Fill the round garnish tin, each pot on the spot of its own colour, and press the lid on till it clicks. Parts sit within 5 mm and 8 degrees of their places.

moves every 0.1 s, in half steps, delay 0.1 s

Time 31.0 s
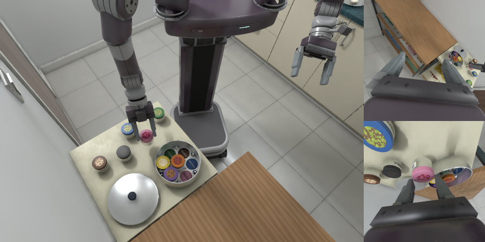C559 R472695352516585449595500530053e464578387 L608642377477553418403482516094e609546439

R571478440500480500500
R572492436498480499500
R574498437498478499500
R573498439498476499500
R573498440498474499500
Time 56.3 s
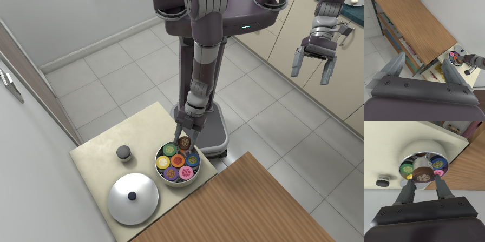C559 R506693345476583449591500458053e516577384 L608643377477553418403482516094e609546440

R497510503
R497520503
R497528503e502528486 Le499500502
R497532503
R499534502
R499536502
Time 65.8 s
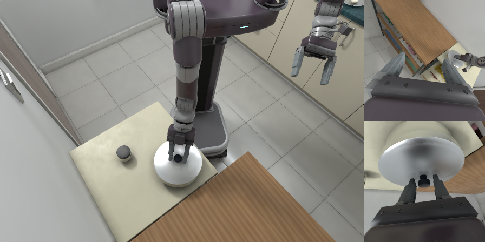C559 R501703333488580442598500480045e505590379 L608642377477553418403482516094e609546440

R501474507
R503456517500500500518
R505440528
R508434541500500500510
R511434553
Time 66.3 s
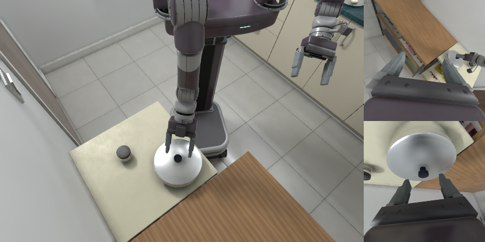C559 R502693337488580442598500480083e506581381 L608643377477553418403482516094e609546440

R512440556500500500508
R511450555
R510462546500500500503
R507474534
R504482519
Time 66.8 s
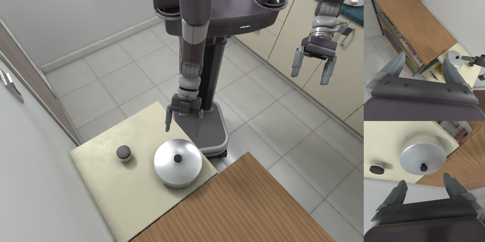C559 R505680351488580441598500480094e509566390 L608643377477553418403482516094e609546440

R500492509
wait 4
R498498504
hold
R497498503
hold
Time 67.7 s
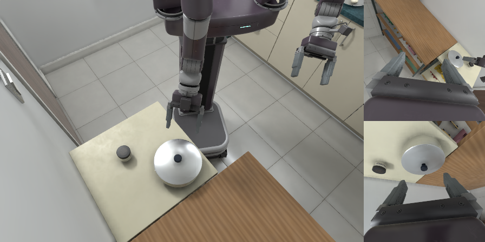C559 R505679352488580442598500480094e510564391 L608643377477553418403482516094e609546440

hold
hold
hold
hold
hold
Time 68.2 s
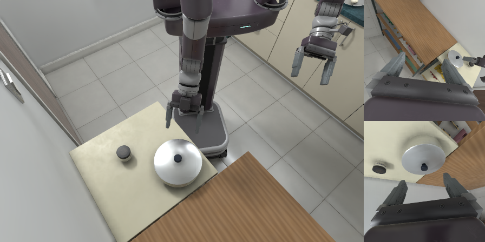C559 R505679352488580442598500480094e510564391 L608643377477553418403482516094e609546440

hold
hold
hold
hold
hold
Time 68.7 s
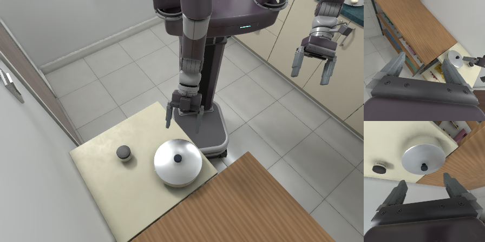C559 R505679352488580442598500480094e510564391 L608643377477553418403482516094e609546440

done
